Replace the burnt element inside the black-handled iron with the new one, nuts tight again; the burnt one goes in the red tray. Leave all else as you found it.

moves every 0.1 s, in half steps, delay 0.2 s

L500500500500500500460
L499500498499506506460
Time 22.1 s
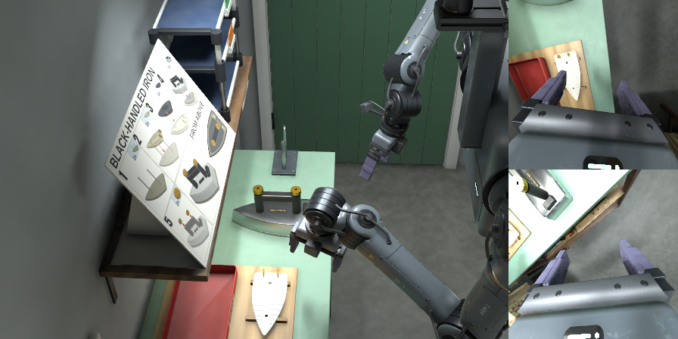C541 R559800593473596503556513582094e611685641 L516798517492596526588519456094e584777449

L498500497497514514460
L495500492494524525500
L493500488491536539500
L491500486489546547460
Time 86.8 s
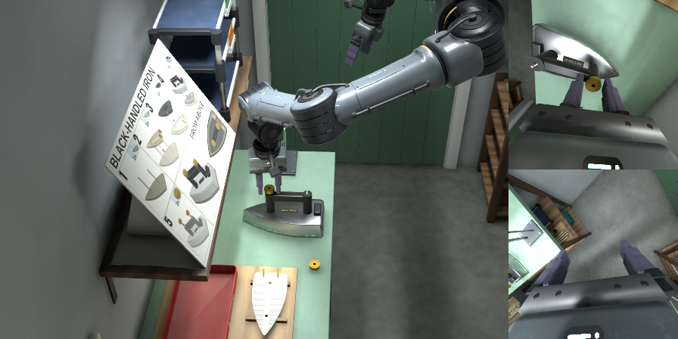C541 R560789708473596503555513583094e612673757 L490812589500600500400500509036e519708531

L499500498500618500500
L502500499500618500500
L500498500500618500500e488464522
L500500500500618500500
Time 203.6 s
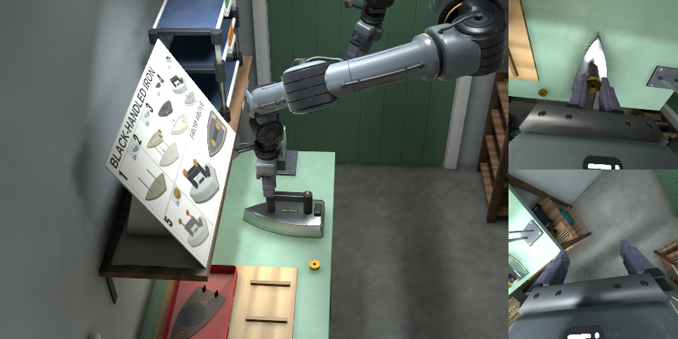C541 R560789708473596503555513583094e612673757 L491813589500600500516500599025e515695538

L503506501500546500500
L502506499500554500500e499504503
L502506499500550500500e500510500
L502506499500532500500
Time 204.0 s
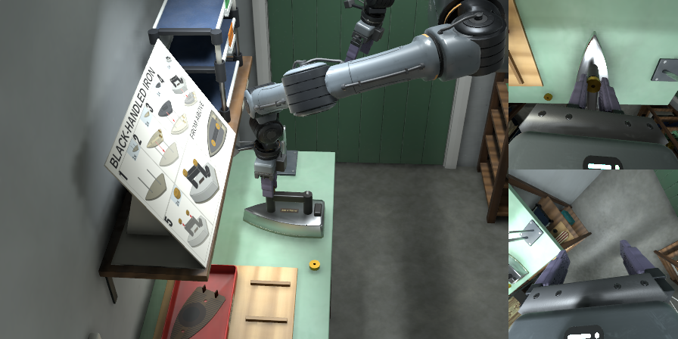C541 R560789708473596503555513583094e612673757 L491813589500600500532500595025e515696537

L502506499500514500500
hold
hold
hold
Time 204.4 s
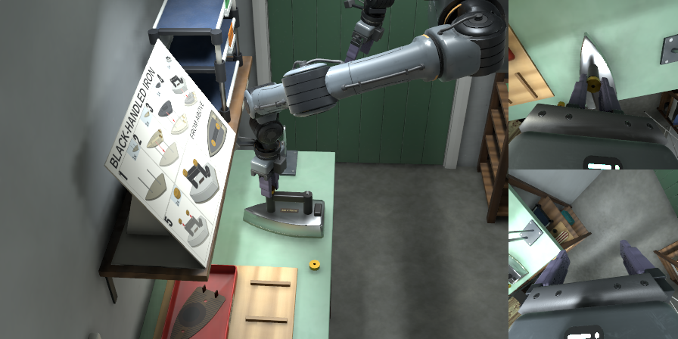C541 R560789708473596503555513583094e612673757 L491813589500600500552500585025e515696537

L500500500500500500500
hold
hold
hold
L500500500500500500517
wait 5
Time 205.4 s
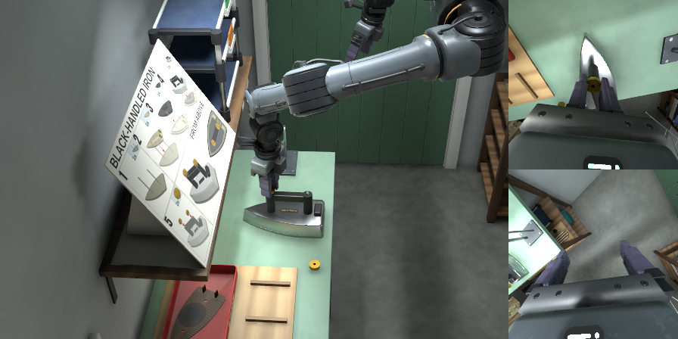C541 R560789708473596503555513583094e612673757 L491813589500600500553500585025e515696537

hold
hold
L500484500500502500500
L504468495
L516468473500494500500
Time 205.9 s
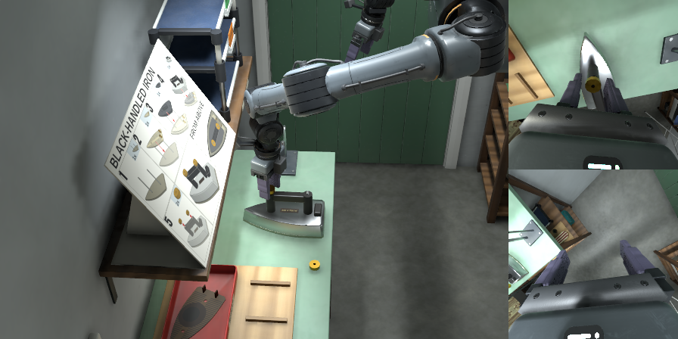C541 R560789708473596503555513583094e612673757 L491813589500600500553500585042e515696537

L532478446499486498500
L546490426499482498500
L551500416500480500500
L556504410500480500500
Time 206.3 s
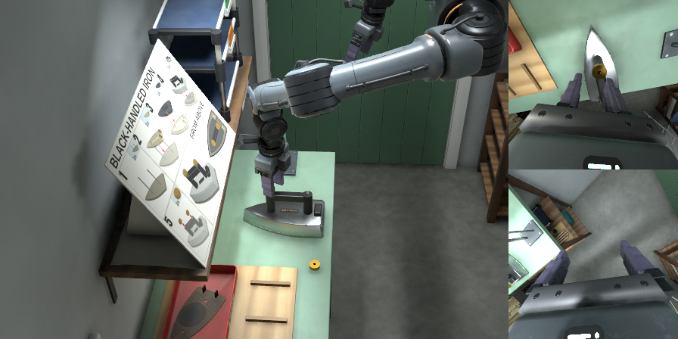C541 R560789708473596503555513583094e612673757 L494807583500600500549500587042e516692529

L556504410500480500500e549510402
L555506408500480500500
L555512411500480500500
L546532426500478500500
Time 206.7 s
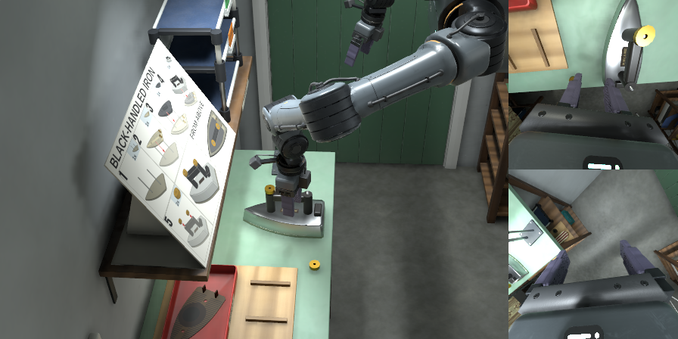C541 R560789708473596503555513583094e612673757 L506807564500600500535500594042e524692508

L536558444499478498500e539538461
L520570468499482498500e525552484
L507568489500486500500e508546505
L500550500501490502500
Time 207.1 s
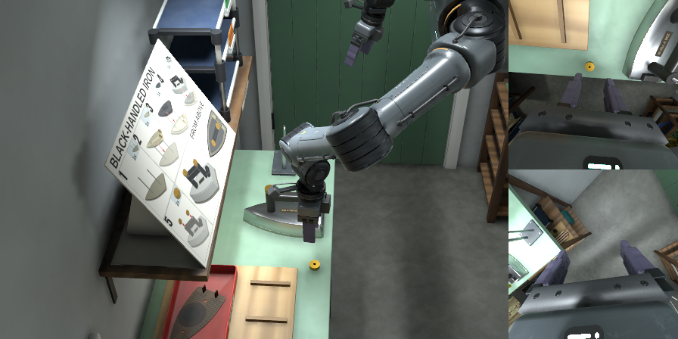C541 R560789708473596503555513583094e612673757 L516814548500600500519500598042e535696494

L498530501500494500500
L499514498
hold
hold
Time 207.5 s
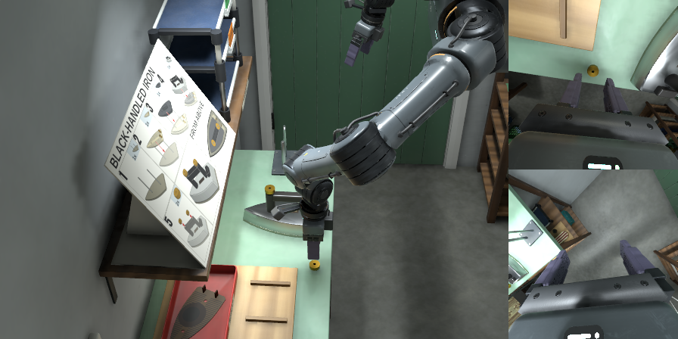C541 R560789708473596503555513583094e612673757 L517825546500600500511500599042e536704496

hold
hold
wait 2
L501518502
L501538502
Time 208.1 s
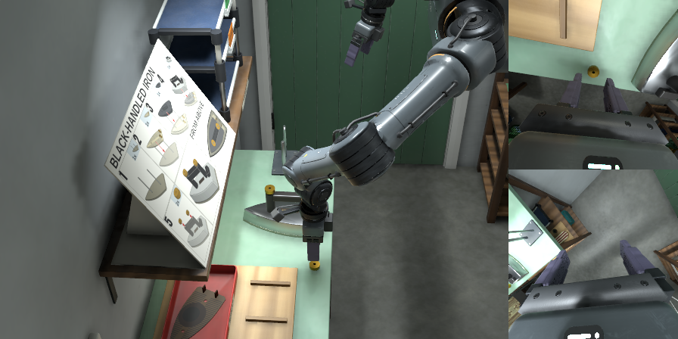C541 R560789708473596503555513583094e612673757 L517826546500600500511500599042e536704496

L501554502
L500558500
L503548501
L500532500
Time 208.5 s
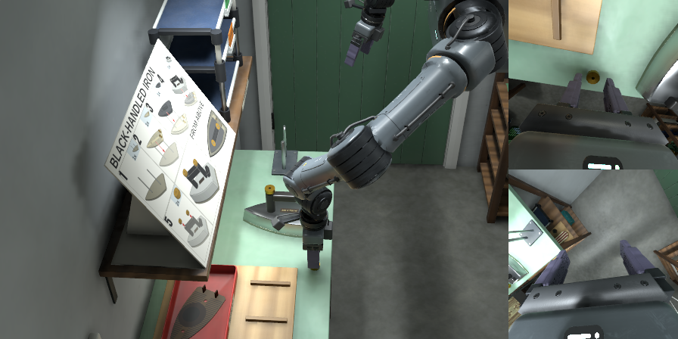C541 R560789708473596503555513583094e612673757 L517835546500600500511500599042e535709499

L500514500
hold
hold
L499500498501500502460
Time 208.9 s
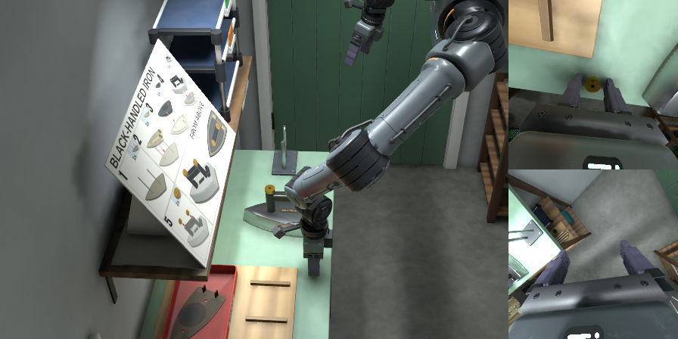C541 R560789708473596503555513583094e612673757 L517841546500600500511500599042e535713502

L499500498501500502460
L500500500500500500460
hold
hold
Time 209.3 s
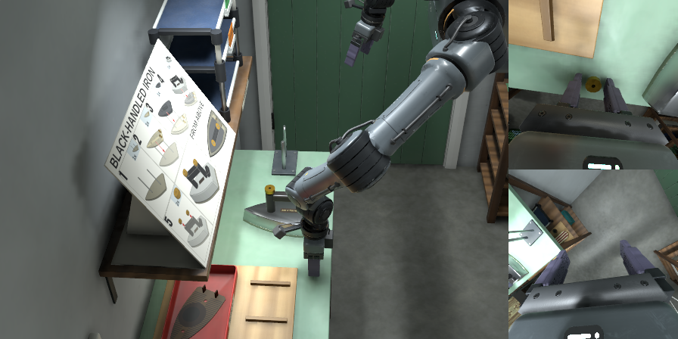C541 R560789708473596503555513583094e612673757 L517841546500600500511500599042e535713501

L500500500500500500469
hold
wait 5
L500480500500496500500
L500460500500488500500
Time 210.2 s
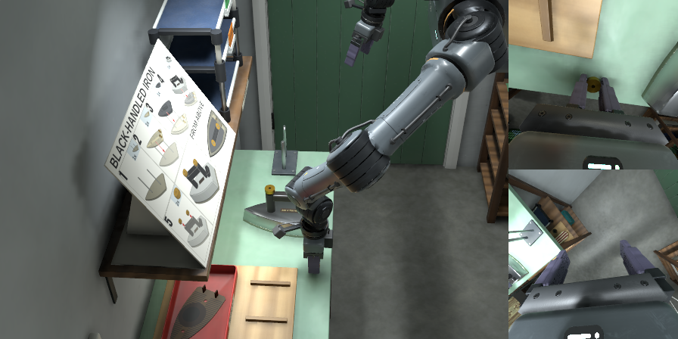C541 R560789708473596503555513583094e612673757 L517841546500600500511500599025e535713501

L499440498500458500500e509468473
L501426497499426498500
L500416500499404498500
L500412500502394499500
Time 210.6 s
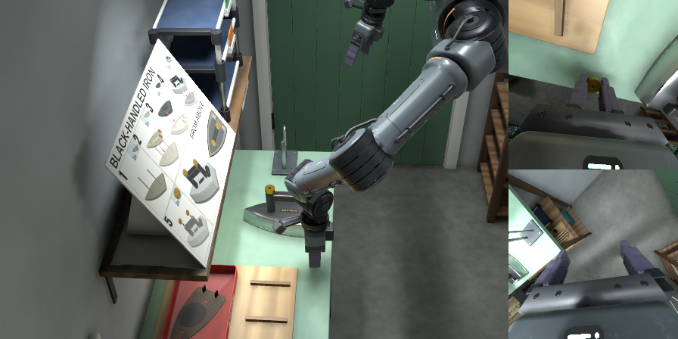C541 R560789708473596503555513583094e612673757 L517833546499600500496500600025e536709497

L499412503500390500500e520470468
L498418508499388498500e508474483
L498432527499390498500e494484499
L498448546500390500500e480496517
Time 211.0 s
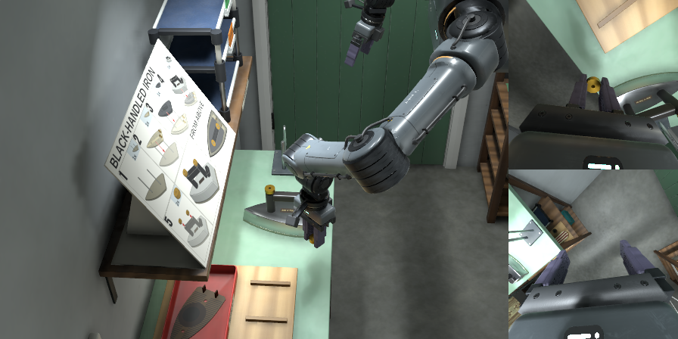C541 R560789708473596503555513583094e612673757 L517814546499600500427499569025e542703489

L498470568500390500500e465512539
L496486583502392499500e455522557
L496494595502394499500e450524570
L496498598500396500500
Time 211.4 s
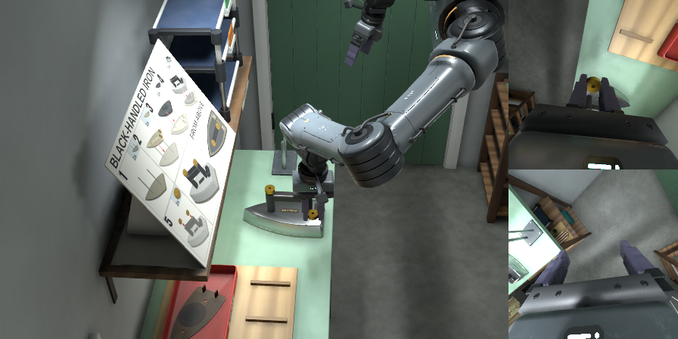C541 R560789708473596503555513583094e612673757 L517802556499600500400499492025e538702493

L495500593500402500500e450512582
L498500582502412499500e452490580
L495498560502434499500e466488559
L497500537500458500500e484500534
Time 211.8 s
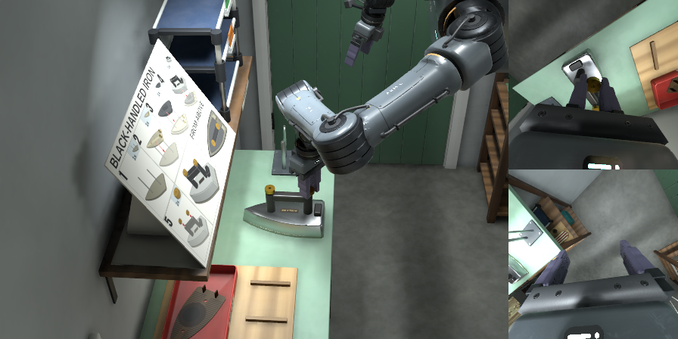C541 R560789708473596503555513583094e612674757 L516801576500600500434500425025e527706509

L502500518500480500500
hold
hold
hold
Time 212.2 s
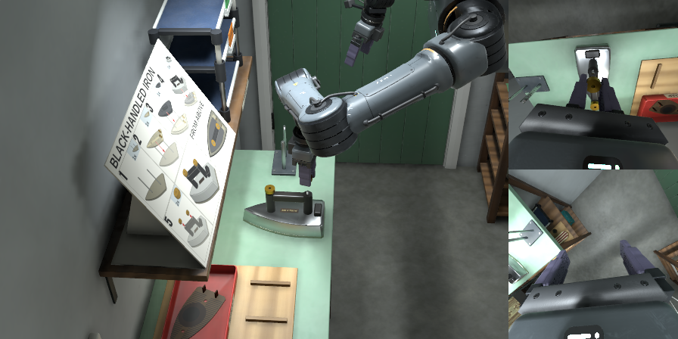C541 R560789708473596503555513583094e612673757 L516801586500600500464500407025e522705518

L500500500500498500500
hold
L500500500500500500500
hold
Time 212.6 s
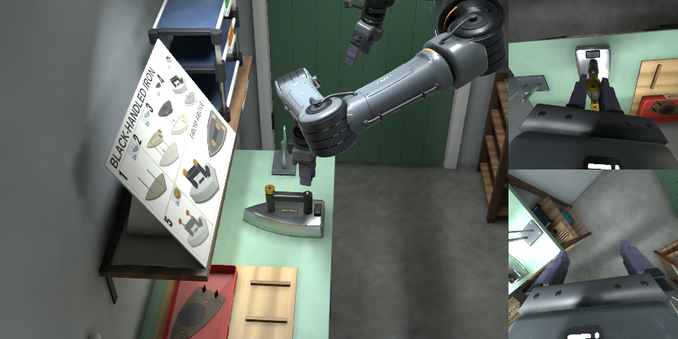C541 R560789708473596503555513583094e612673757 L516801586500600500465500406025e522705518

hold
L500518500
L500536500
L500540500
L500534500
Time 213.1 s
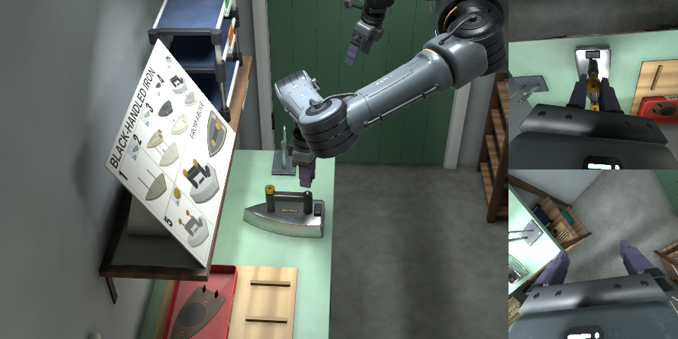C541 R560789708473596503555513583094e612673757 L516804586500600500465500406025e522706518

L500524500
L500512500
L500504500
hold
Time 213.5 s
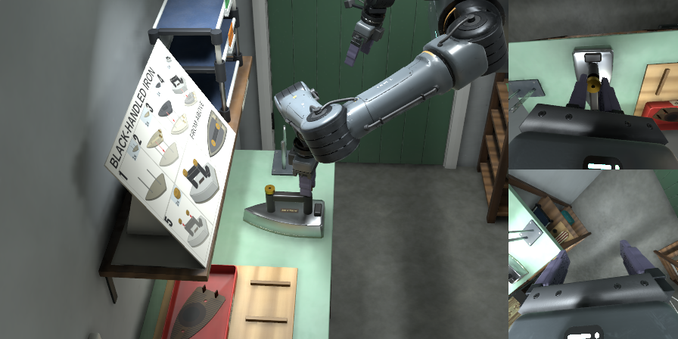C541 R560789708473596503555513583094e612673757 L516810586500600500465500406025e523710520

L500500500
hold
L500500500
L500504500
L500508500500508500500
L500506500500550500500e494490506
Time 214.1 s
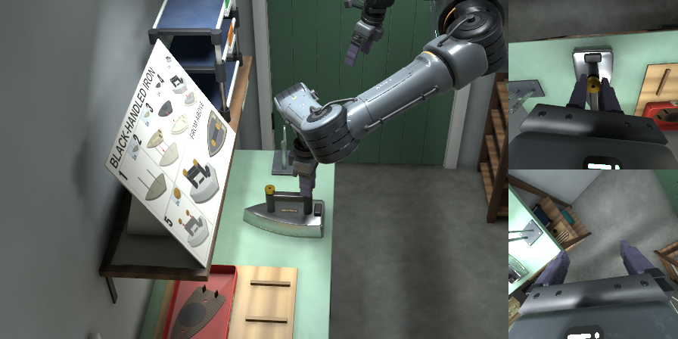C541 R560789708473596503555513583094e612673757 L516811586500600500465500406025e523711520

L500502500500594500500
L500502500500614500500e486472511
L500502500500618500500
L500502500500618500500
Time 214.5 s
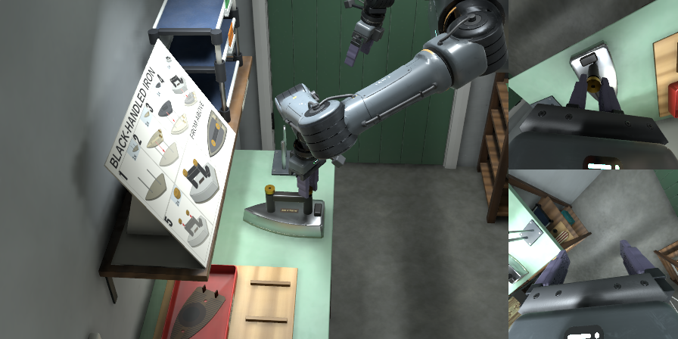C541 R560789708473596503555513583094e612673757 L516812586500600500426500433025e522709521

L500502500500618500500e488474515
L501502502500620500500
L501502502500620500500e487470520
L501502502500618500500
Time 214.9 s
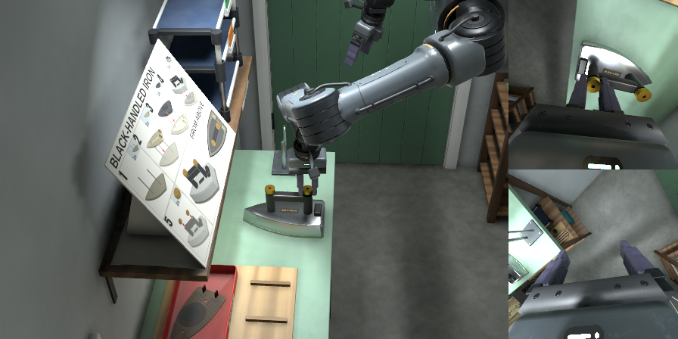C541 R560789708473596503555513583094e612673757 L515812586500600500401500517025e520703524

L503502501500618500500e488468522
L503502501500618500500
L503502501500618500500e494484513
L503502501500618500500e497492507
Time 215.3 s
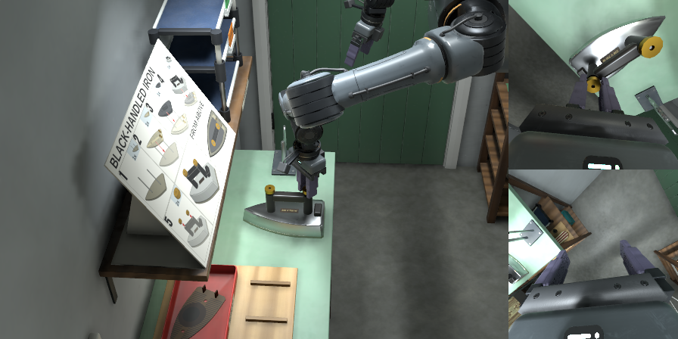C541 R560789708473596503555513583094e612673757 L515812586500600500452500588025e517696528

L503502501500618500500e500500500
L502502499500620500500e501502497
L502502499500620500500e500500500
L502502499500618500500e500500500
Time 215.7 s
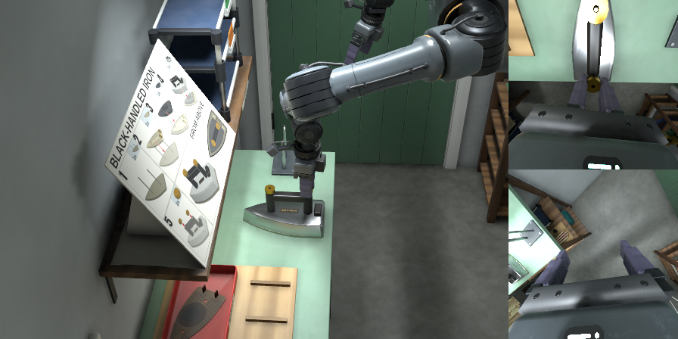C541 R560789708473596503555513583094e612673757 L515812586500600500538500592025e516694530

L502502499500618500500e501500497
L502502499500618500500e501502497
L502502499500618500500e501502497
L501502497500618500500e500500500
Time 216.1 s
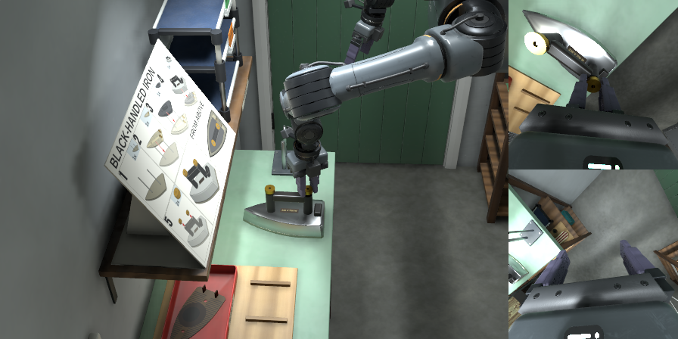C541 R560789708473596503555513583094e612673757 L515812586500600500596500527025e516693530

L501502497500618500500e501500497
L501502497500618500500
L501502497500610500511
L499502498500570500500
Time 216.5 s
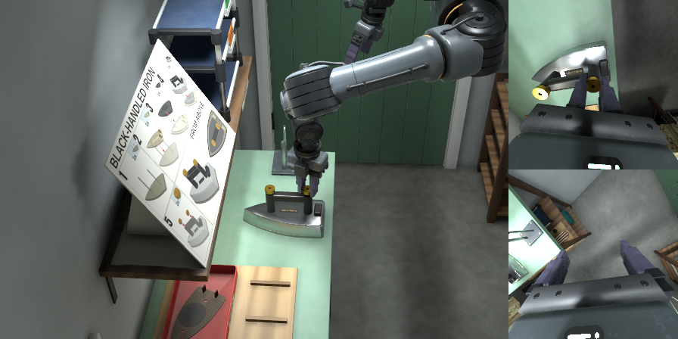C541 R560789708473596503555513583094e612673757 L516812586500600500582500442025e516693530

hold
hold
L500502500500500500500
hold
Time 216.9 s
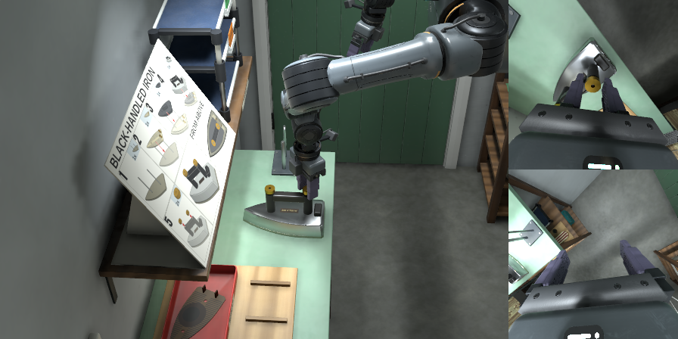C541 R560789708473596503555513583094e612673757 L515812586500600500551500414036e515690533

hold
hold
L500498500500450500500
L500498500500400500500
L500500500500382500500
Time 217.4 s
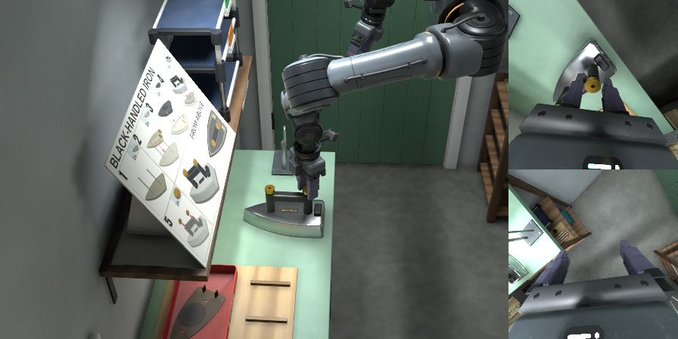C541 R560789708473596503555513583094e612673757 L515812586500600500555500416036e515690533

L500502500500382500500
L500500500500382500500
L500500500500382500500
L500500500500382500500
